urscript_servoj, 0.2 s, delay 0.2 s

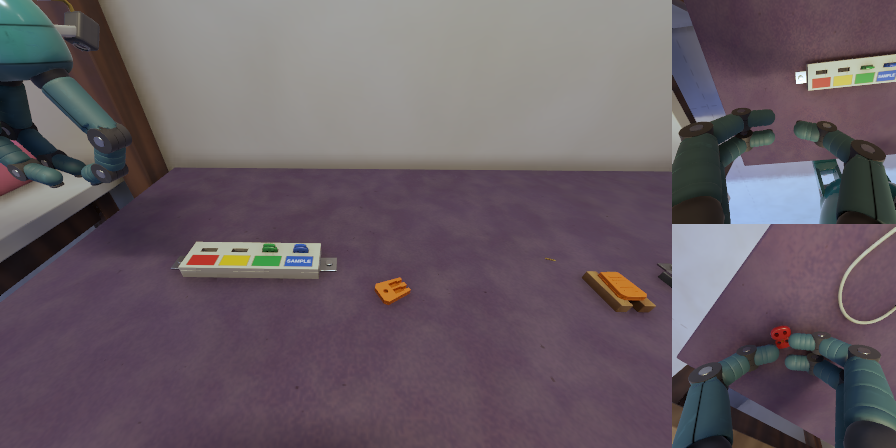R joints 12 102 -48 76 -58 51 106, 260 -676 1, 1 5 -100, 70 72 4, 7, tips 0 -14 130, 12 13 132, -12 8 129. L joints 86 74 -77 115 -87 80 -40, 415 240 132, -1 0 -100, -18 -98 0, 18, tips 0 18 130, 12 -17 131, -12 -17 130. Torso joints 475. Base. Head 0 36. Camera 195 0 242, 81 0 -59, 0 -100 0
servoj([0.2095, 1.7837, -0.8342, 1.3349, -1.0058, 0.8839, 1.8460]) # right
rq_move(241) # right
set_thumb([0.000, -0.014, 0.130]) # right
set_index([0.012, 0.013, 0.132]) # right
set_middle([-0.012, 0.008, 0.129]) # right
servoj([1.5049, 1.2859, -1.3382, 2.0147, -1.5223, 1.4010, -0.6930]) # left
rq_move(219) # left
set_thumb([0.000, 0.018, 0.130]) # left
set_index([0.012, -0.017, 0.131]) # left
set_middle([-0.012, -0.017, 0.130]) # left
set_torso([0.475])
set_base([0.000, 0.000, 0.0000])
set_head([0.0008, 0.6287])

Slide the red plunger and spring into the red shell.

servoj([0.1906, 1.8045, -0.8391, 1.3653, -0.9875, 0.8591, 1.8477]) # right
rq_move(255) # right
set_thumb([0.000, -0.010, 0.128]) # right
set_index([0.012, 0.007, 0.129]) # right
set_middle([-0.012, 0.008, 0.130]) # right
rq_move(218) # left
set_thumb([0.000, 0.019, 0.130]) # left
set_middle([-0.012, -0.016, 0.130]) # left
set_head([-0.0001, 0.6261])
